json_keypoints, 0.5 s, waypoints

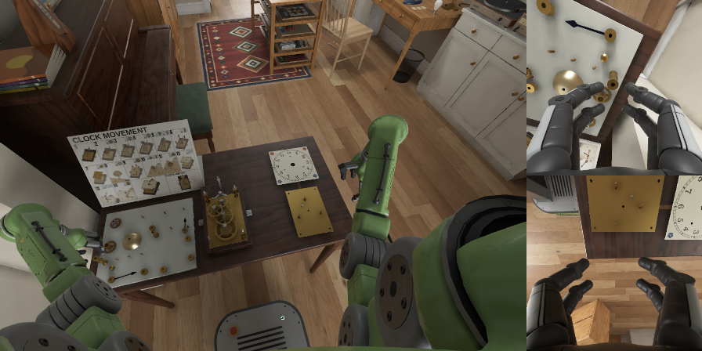R 432 -398 208, 0 0 -100, 100 0 0, 69, tips 18 -43 147, 18 42 147, -18 42 147, -18 -42 146. L 441 498 85, 0 0 -100, -35 93 0, 29, tips 18 22 147, 18 -22 146, -18 -22 146, -18 22 146. Base. Camera 103 -15 857, 55 -12 -82, -21 -98 0
{"right": {"points": [431.9, -397.6, 328.3, 387.1, -397.7, 208.4, 476.3, -397.5, 208.2], "thumb": [18.4, -42.9, 146.7], "index": [18.4, 42.3, 146.6], "middle": [-18.4, 42.3, 146.6], "ring": [-18.4, -42.4, 146.4]}, "left": {"points": [440.7, 498.1, 205.4, 432.2, 521.0, 85.4, 449.4, 475.6, 85.3], "thumb": [18.1, 22.2, 146.6], "index": [18.4, -22.4, 146.3], "middle": [-18.4, -21.8, 146.2], "ring": [-18.4, 21.8, 146.2]}, "base": [0.0, 0.0, 0.000]}

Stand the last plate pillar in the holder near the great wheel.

{"right": {"points": [432.2, -397.8, 328.1, 387.0, -397.7, 208.2, 476.9, -397.6, 208.0], "thumb": [18.4, -42.8, 146.4], "index": [18.4, 42.6, 146.5], "middle": [-18.4, 42.6, 146.5], "ring": [-18.4, -42.8, 146.4]}, "left": {"points": [442.4, 495.3, 183.5, 433.9, 518.5, 63.5, 451.2, 472.9, 63.4], "index": [18.4, -23.1, 146.3], "middle": [-18.4, -21.1, 145.9], "ring": [-18.4, 21.5, 145.9]}, "base": [0.1, -0.2, 0.000]}
